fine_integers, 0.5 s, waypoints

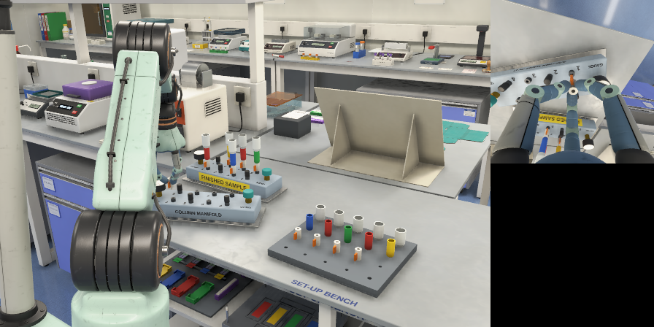R 443 377 120, 0 1 -100, 29 96 1, 9, tips 0 -11 146, 12 7 146, -10 6 146. Base. Camera -403 -520 635, 74 56 -37, 59 -81 -4
44295,37707,12001,4522,31060,149,874,0,-1148,14550,1202,674,14560,-1036,574,14587,0,0,0

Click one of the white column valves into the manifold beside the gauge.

44414,37546,9801,4516,31063,92,0,0,-286,14094,-198,-126,13760,170,45,13900,-37,13,0
